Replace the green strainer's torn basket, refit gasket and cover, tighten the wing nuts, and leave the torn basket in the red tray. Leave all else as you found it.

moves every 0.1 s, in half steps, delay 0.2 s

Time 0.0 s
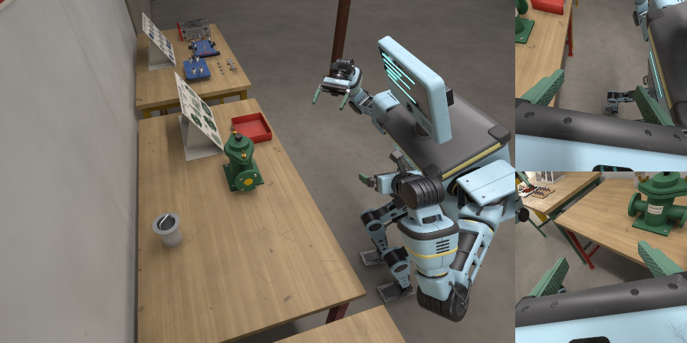C544 R565664523457541420413503549110e626704593 L586657413492552585599496512110e612694332

hold
R500496500 L500496500
R502486500e496492498 L500486500e504482496
R502472500e495480495 L502474500e511468495
R500462500e494468497 L502462500e513456495
R500454500e494458499 L502454500e506450497
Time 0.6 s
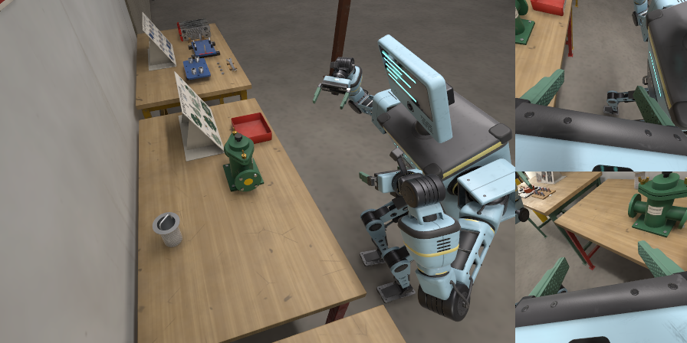C544 R565660523457541420413503549110e625701593 L586653413492553585599496512110e613690331

R500444500500500502500e492450503 L500444500500500502500e502444500
R500450500e494454501 L500448500e502448500
R500458500e498460500 L500456500e504456500
R500460500e498460500 L500460500e506458499
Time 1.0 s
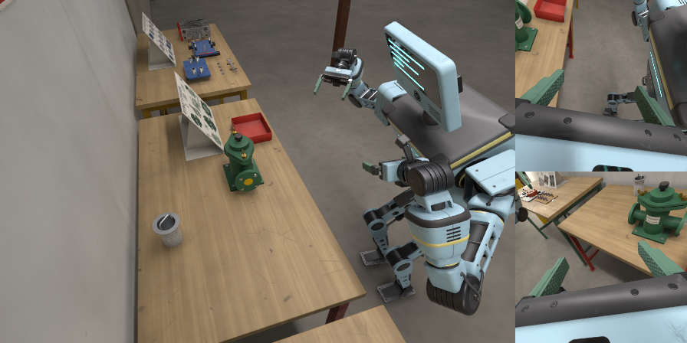C544 R565649523456541420413502549110e623691593 L586642413491553585599497512110e613678331

R500462500e498462500 L500462500e506460499
R500464500e498466498 L500466500e506462499
R500462500e498464498 L500464500e506460501
R500460500e500462500 L500460500e506458501
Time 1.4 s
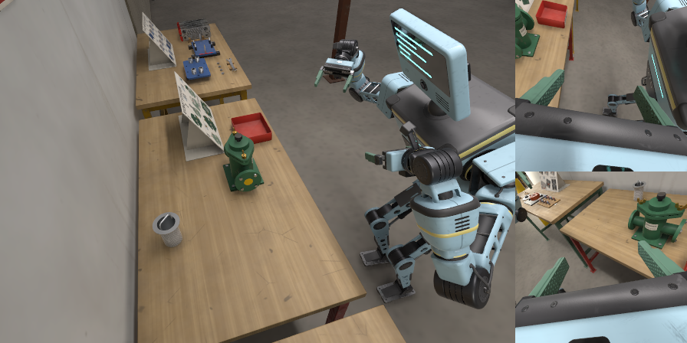C544 R565641523456541420413502549110e623683593 L586634413491553585599497512110e615669331

R500458500e498458500 L500458500e506456501
R500458500e498458500 L500458500e508456501
R500458500e500458498 L500458500e508454499
R500460500e500460498 L500460500e510456499
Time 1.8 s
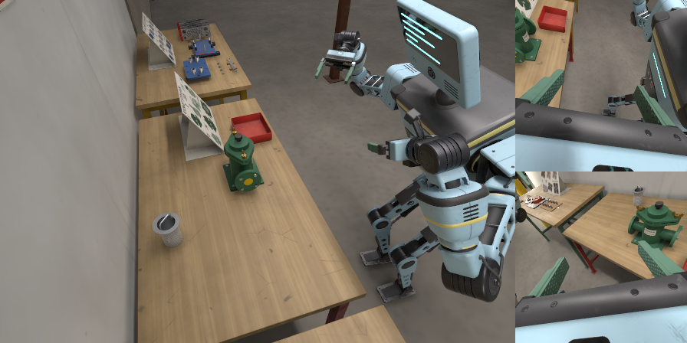C544 R565631523456541420413502549110e622674593 L586624413491552585599497512110e616660331

R500466500e500464496 L498466500e512460499
R498474500500500498500e503474494 L498474500e516466500
Re503484494 L498488498500500498500e514480500
R498498500 L498498498e508494499
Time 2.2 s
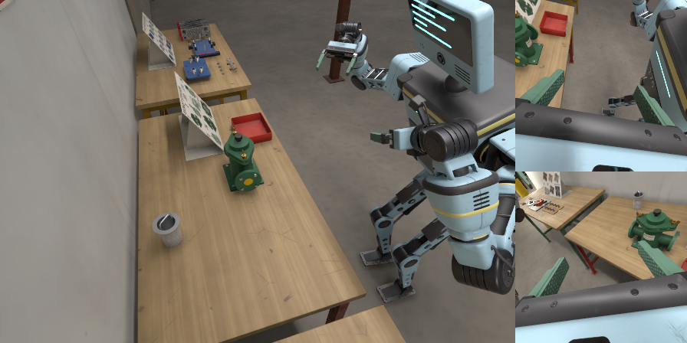C544 R565624523457541420413502549110e623666592 L586617413491553585599497512110e619651331

L498502500
R500498500
hold
hold
B500499500
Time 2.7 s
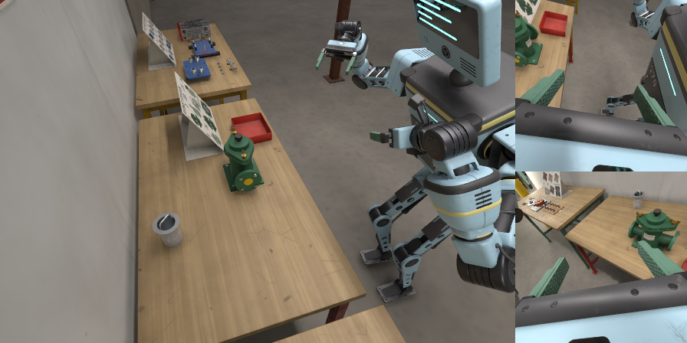C544 R565624523457541420413503549110e623666592 L586617413492552585599496512110e620650331

B502497501
B505493501
B507488502
B510484502
B512480503
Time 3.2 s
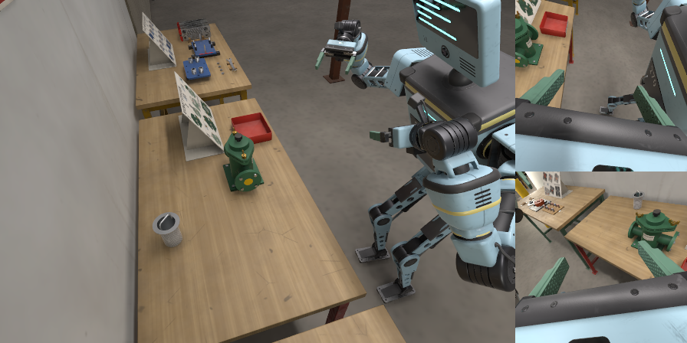C544 R563624524457541420413502548110e620666594 L585617414491552585599496513110e618650333

B514477504
B516474504
B518471504
B519469505
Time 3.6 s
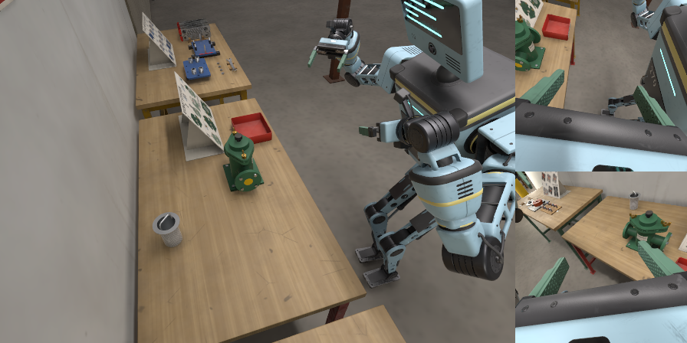C544 R555624531458541419412503548110e611666602 L578617421490552585599496514110e611650341

B520467506
B522465506
B523463506
B523462506
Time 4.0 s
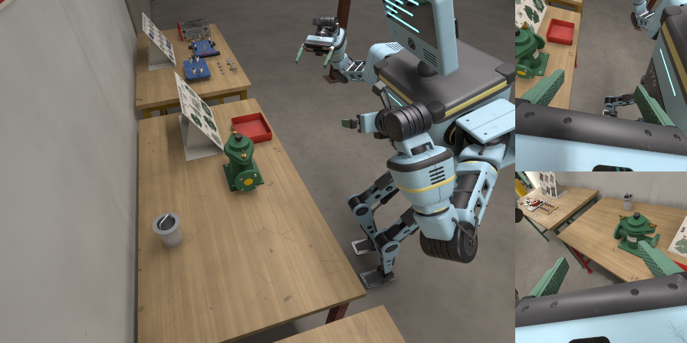C544 R543624541459541419411503546110e597666613 L567617431489552584599496515110e602650352

B523462506
B523462506
B523463506
B522464506
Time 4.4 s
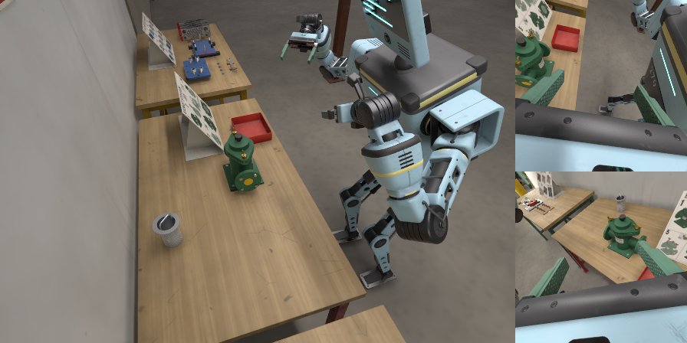C544 R528624553460541418410503545110e581666626 L554617444488552584598496517110e590650365

B521465505
B520467505
B519470505
B517472505
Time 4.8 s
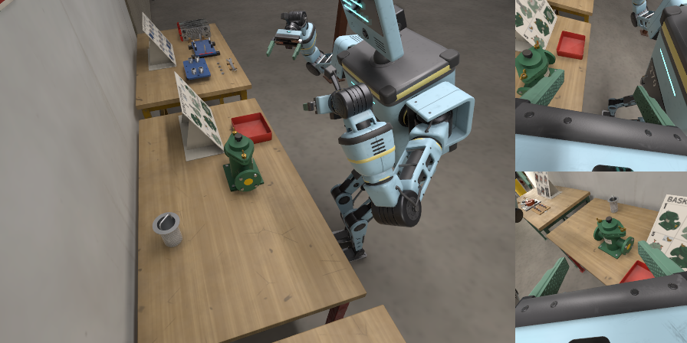C544 R514624564462541417410503543110e566666638 L542617455486553584598496519110e580650377

B515475504
B513479503
B511482503
B509485502
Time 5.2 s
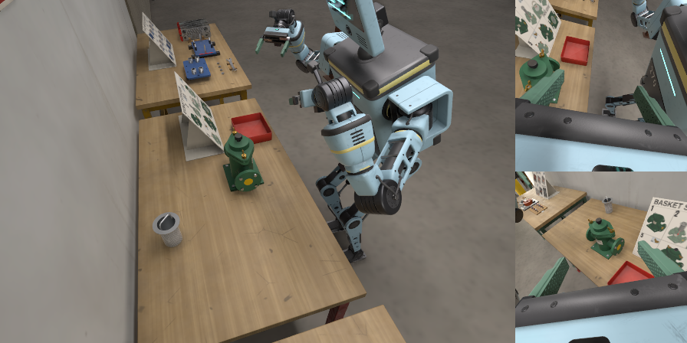C544 R503624572463541417409503542110e555666646 L532617464485553584598496520110e572650386

B507490502
B504494501
hold
hold
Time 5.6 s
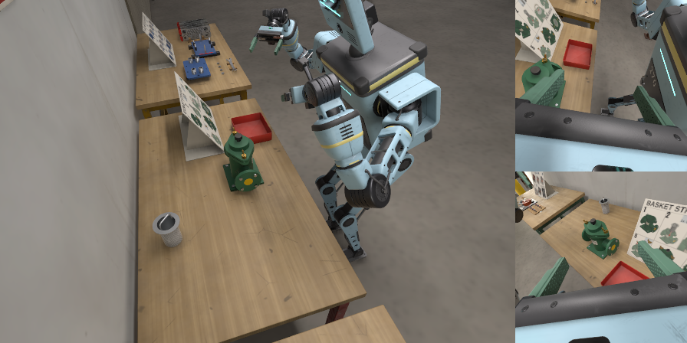C544 R498624576464541416409503541110e550666649 L528617468485553584598496521110e568650389

hold
hold
hold
E501503
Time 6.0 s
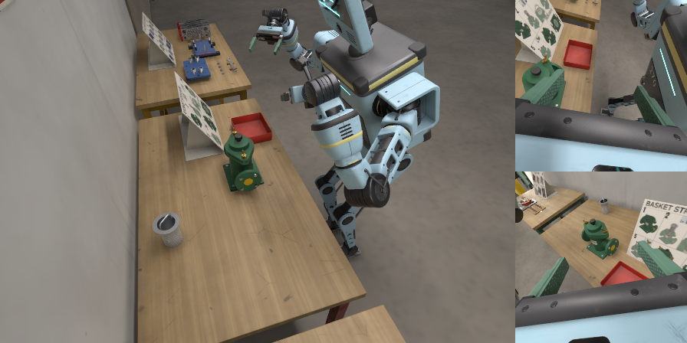C544 R498624576463541416409503541110e550666649 L528617468485552584598496521110e568650389

E505520
E511545
E516563
E515561
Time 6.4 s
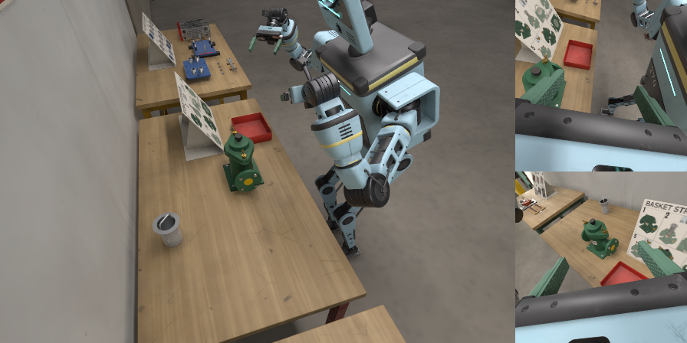C544 R498624576463541416409503541110e550666649 L528617468485552584598496521110e568650389

E510541
hold
hold
hold
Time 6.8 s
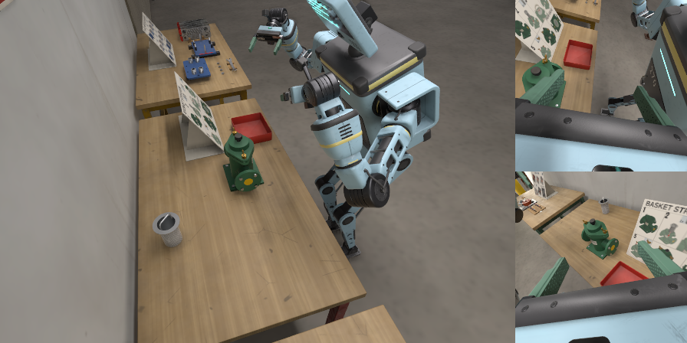C544 R498624576463541416409503541110e550666649 L528617468485552584598496521110e568650389

hold
hold
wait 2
Re486510490
Re475520478
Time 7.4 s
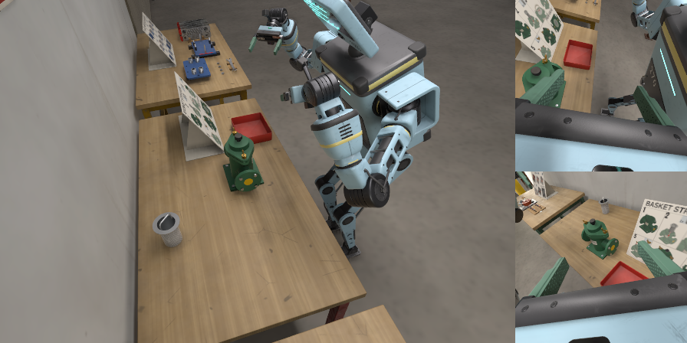C544 R498624576463541416409503541110e550666649 L528617468485552584598496521110e568650389

Re472522475
Re470520475
Re468520472
R497502495501502498460e473516476 L498502499501498498460
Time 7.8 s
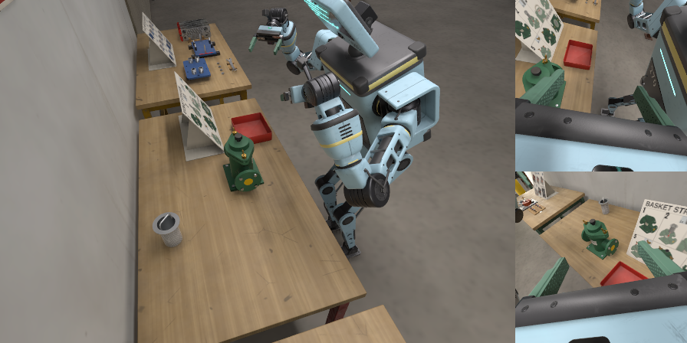C544 R498624576463541417409503541110e544670644 L528617468485553584598496521110e568650389

R494508486502508494460 L490506499499490496460
R486514475503514488460 L482514499497482489460
R479522463507522481460 L473522501496472484460
R474526453508528477470e488456520 L467528499495466480462
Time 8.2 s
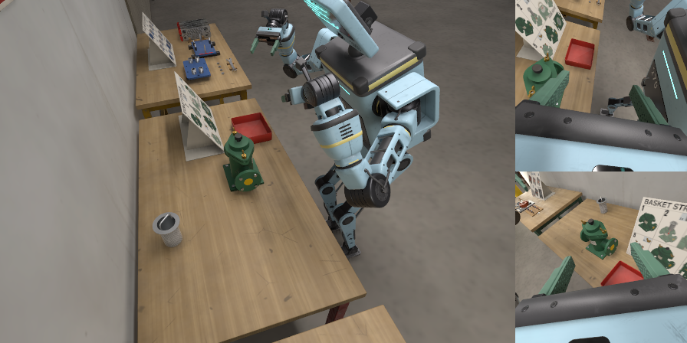C544 R496625573461544419412506546074e541671642 L526618468481554582596492528082e569650389

R474526451506528477500 L466528497495466480500
R474524453506528479500 L466528497495466482500
R477524456506528479500 L467526499495468482500
R480522461505524481500e477428508 L471522498497470482500
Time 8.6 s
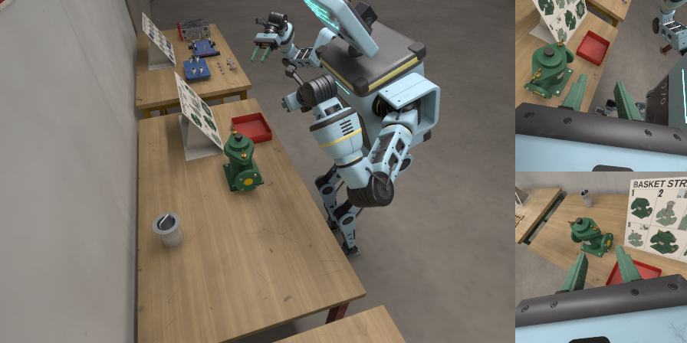C544 R490631563454556431425517564044e538658648 L518624467470560574584480551044e570648387

R481520466505522483500 L474522497496472484500
R481520466504520485500 L476522497496474486500
R482520466504520485500 L476520497496476486500
R479526457506526479500 L469526498495470482500
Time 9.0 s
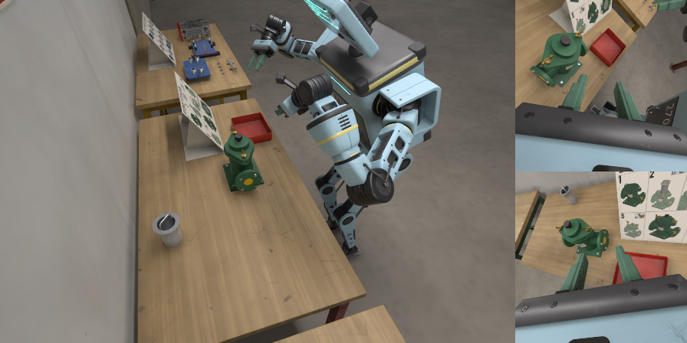C544 R486636555451565442440524577044e531647646 L512629467463567565568472568044e569645388

R471534440510536472500 L459538497495456474500
R465542424512544466500e398492382 L450544494492446469500
R464544419513546462500e415466389 L448548492491442466500
R466544422513546462500e433450398 L450548494491440466500
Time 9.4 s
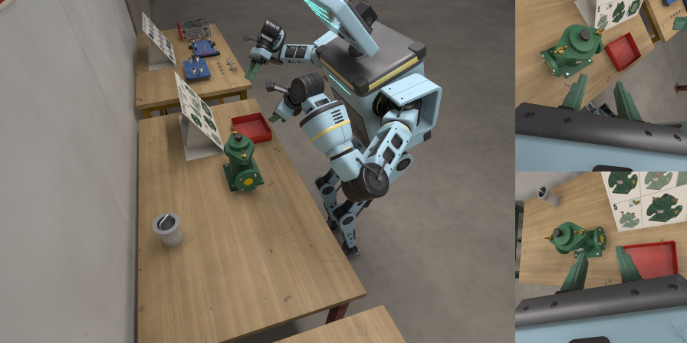C544 R480644542454578458467528590044e510648626 L504637466459577549538465586044e563642391

R468544422512548464500e446444402 L451546497491440466500
R468542422512548464500e458440405 L452544495493442467500
R468544421511546461500e467440402 L452546495493442467500
R470544421511546461500e475444402 L454548495491442466500e456476548
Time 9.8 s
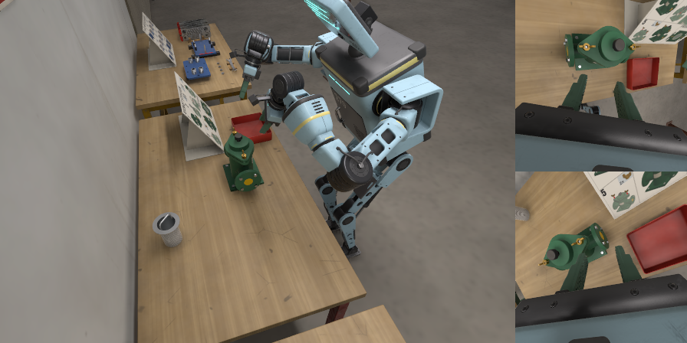C544 R473653525467593482509522597044e498636604 L493647465464589527488467594044e554638399

R471540424510546463500e485454398 L455546498491442466500e457466548
R474536430509540469500e492464402 L457544498491442466500e461464551
R479532440506534472500e498482412 L459540497492444469500e464462554
R485534458503524480500e501502436 L463538498493452473500e469464552
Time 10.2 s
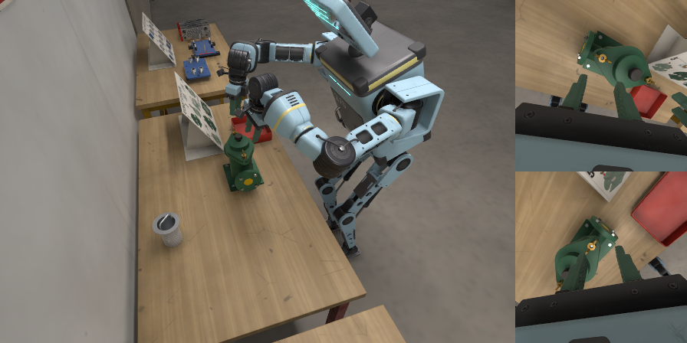C544 R466662509490599498544506590044e494626581 L483658465482598508442482579044e544632410

R492540477501514488500 L469532500494460478500e471476550
R496536491 L479532500494470484500e479496540
R499516498 L487536501498484491500e488512522
L496534501499494498500
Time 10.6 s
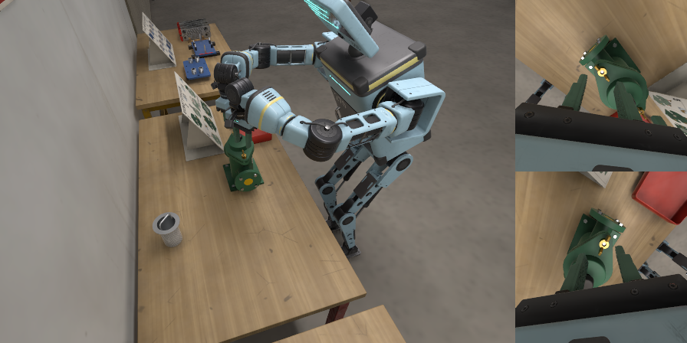C544 R464669503500600501555499583044e494627572 L476665464499600500418499558044e538627420

L500520500500498500500
hold
hold
hold
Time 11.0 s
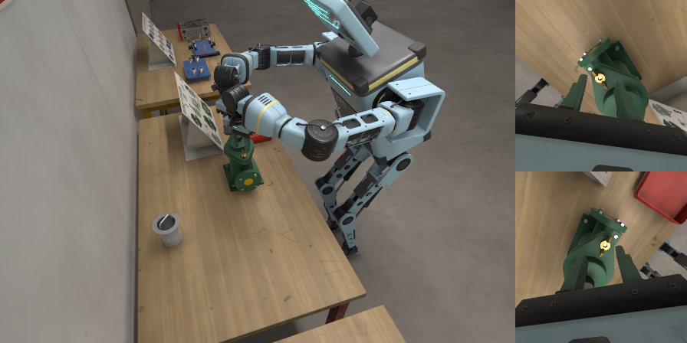C544 R464670503500600500555500583044e494628572 L475670464500600500417500555044e538629421

R503510511 L506508485
R506518524 L514516471
R505526526 L514524471
R503530518 L512526480
R502532509 L507526490
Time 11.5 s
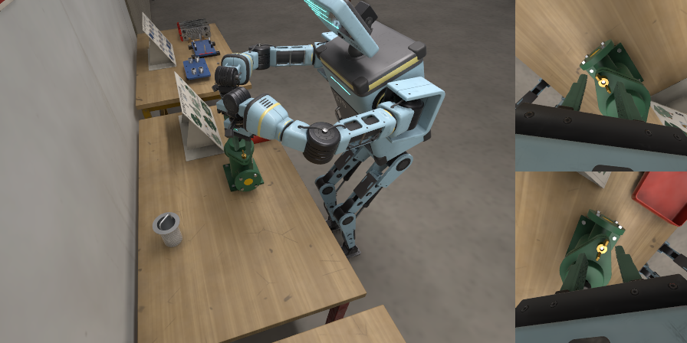C544 R465672506500600500555500583044e494630577 L477672460500600500417500555044e540631416

R502526501 L504522495
R514514487 L515512492
R531504478 L528504489
R542498483 L539500503
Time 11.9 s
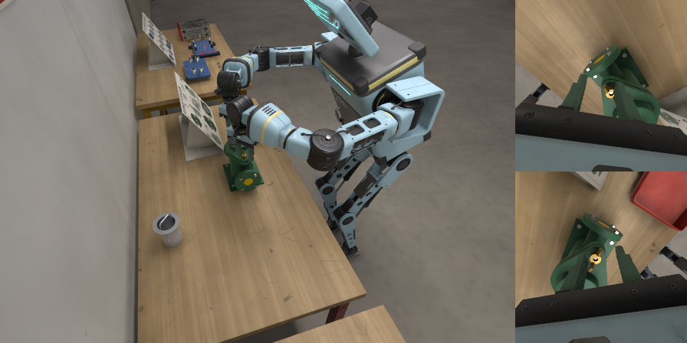C544 R465678507500600500555500583044e494633578 L479677458500600500417500555044e542634413

R547498496 L542500520
R534500520 L531498538
R516500538 L517498550
R493500546 L495498548
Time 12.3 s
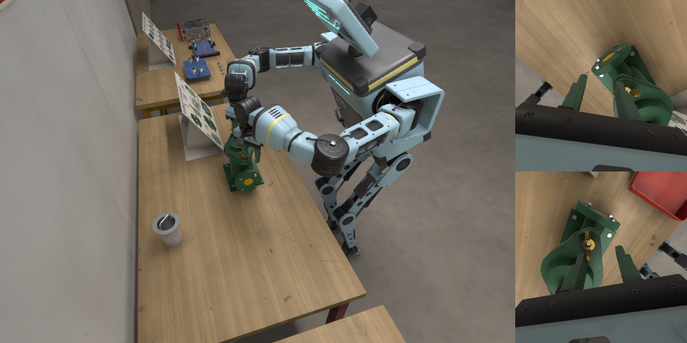C544 R474678505500600500555500583045e494633580 L486677460499600500416499555044e544635410

R473500544 L474500534
R458500530 L459500512
R450500515 L455500491
R454500493 L461500470
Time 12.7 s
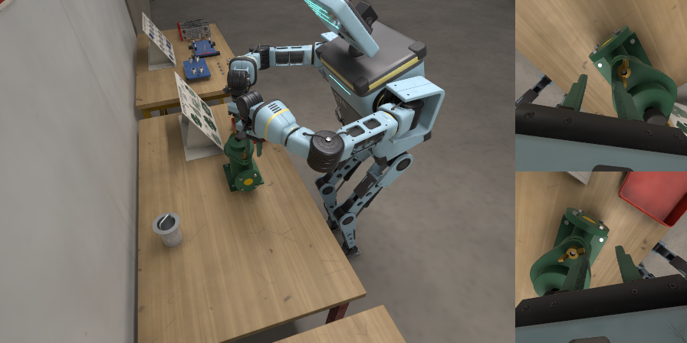C544 R472678513500600500555500584045e494634586 L484677468500600500417500555043e540634417

R466498472 L471500455
R489498457 L490500447
R511500453 L511500453
R532500459 L530500473
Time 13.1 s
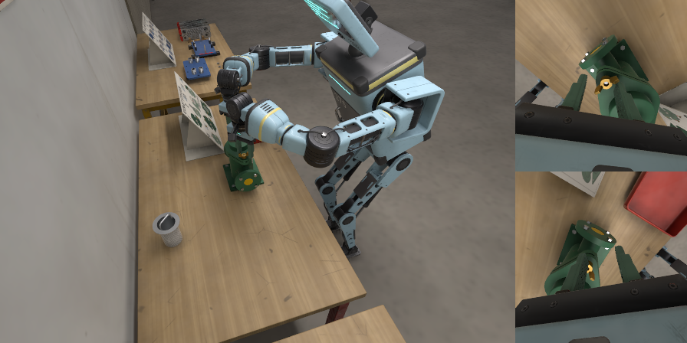C544 R464678511501600500555499583044e494633580 L477677462500600501417500556044e540634417

R547500472 L542498491
R552500492 L545498517
R544498514 L540500536
R522498533 L520500549
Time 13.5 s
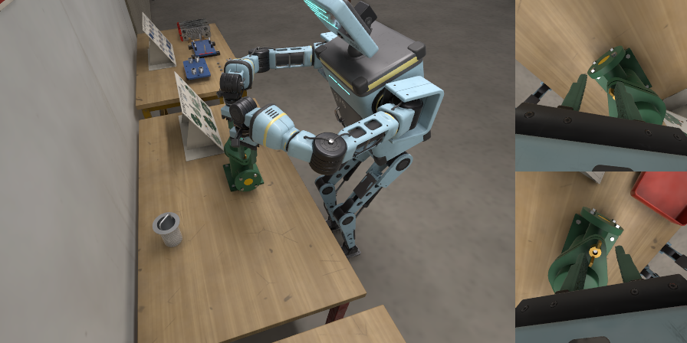C544 R471678504500600500555500583045e494633577 L483677457500600500417499555044e544635410

R502500544 L502500552
R479500544 L481498538
R463500537 L465500521
R453500520 L457500498
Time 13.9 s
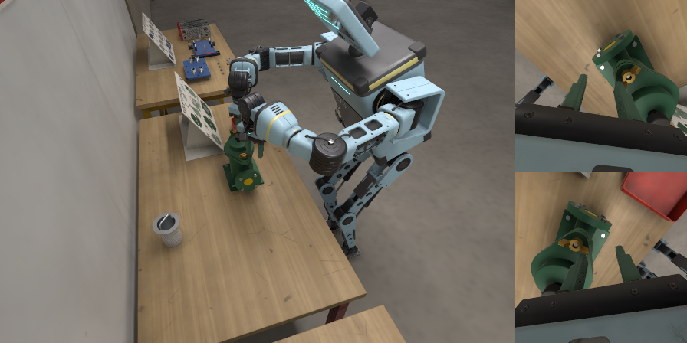C544 R474678511500600500555500584045e494634585 L486677466500600500417500555043e541635415

R449500502 L456500477
R462498479 L466500459
R481498464 L483500450
R502498455 L505500452
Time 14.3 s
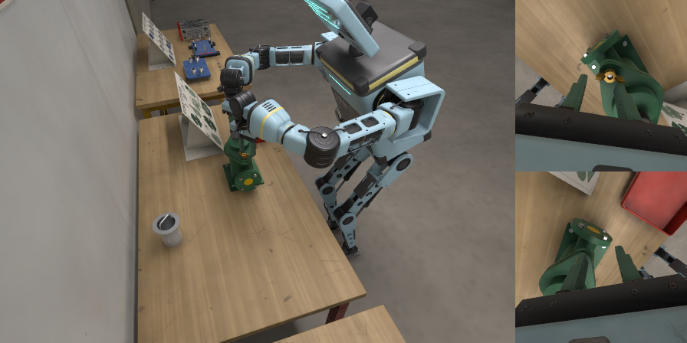C544 R465678514501600500555500584044e494633583 L478677465500600500417500556044e539634418

R525500455 L524500465
R542500468 L539500488
R553500482 L546500507
R546498505 L542498528
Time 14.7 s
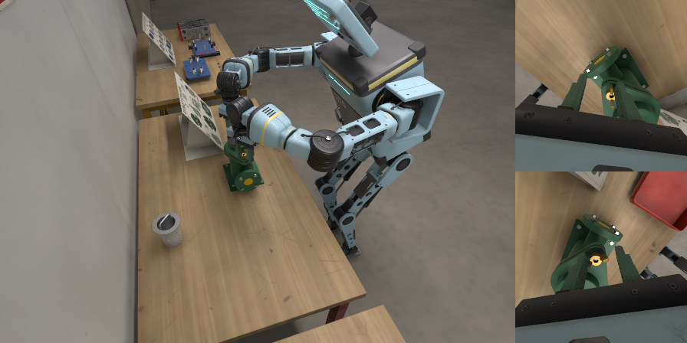C544 R467678506500600501555500583044e494633577 L480677457500600500417499555044e543634412

R532498528 L529498545
R509500542 L508500554
R487500546 L489500547
R466500538 L472498527
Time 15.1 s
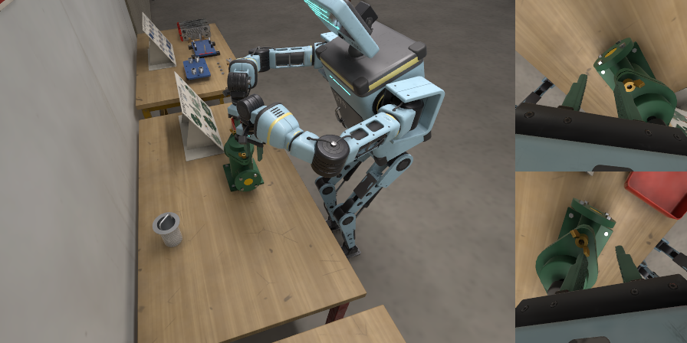C544 R475677508500600500555500584045e494634583 L487677463500600500417500555044e543635412

R455500527 L458498509
R450500509 L456500486
R456500488 L462500466
R476500466 L476500452
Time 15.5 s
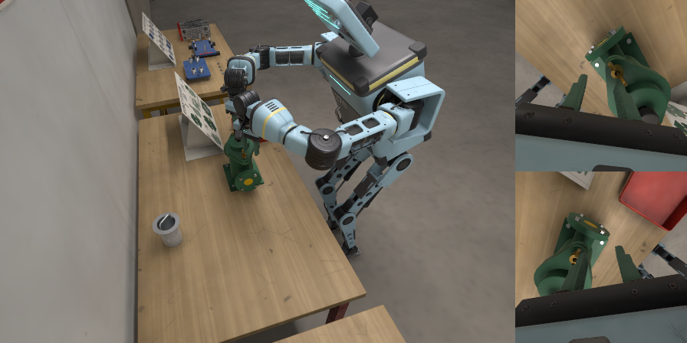C544 R468677515500600500555500584044e494634585 L481676467500600500417500555043e539634419

R494500455 L494500446
R517500455 L516500459
R537500463e500494484 L535500479
R550498479 L545500502
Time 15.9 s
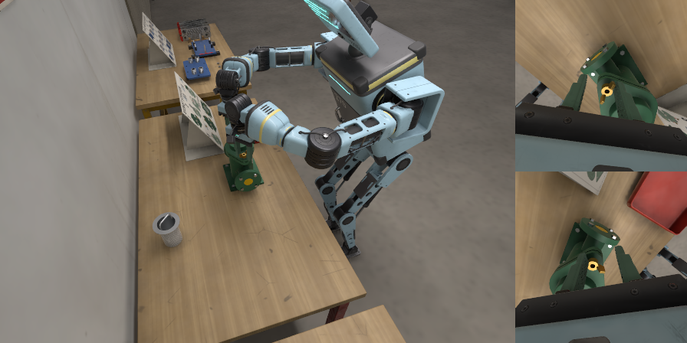C544 R464677508500600501555499583044e494633577 L478676458500600501417500555044e541634414

R551498496 L546498521e511498484
R536498520 L532498540e497494503
R518500538 L517500550
R495502546 L497500549
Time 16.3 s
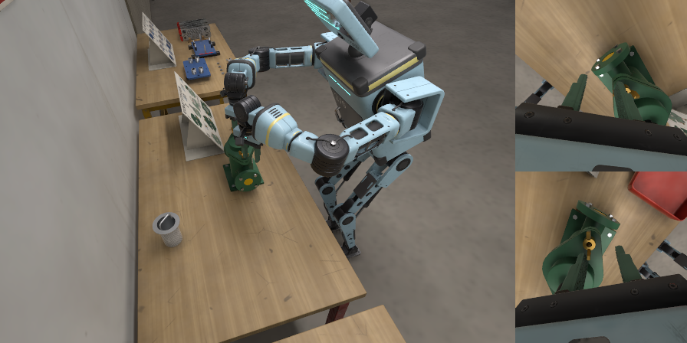C544 R474677505500600500555500583045e494633579 L486676459499600500416499555044e544634410

R476500543 L476498535
R458500530 L461498514
R450500517 L455500496
R453500497 L459500474
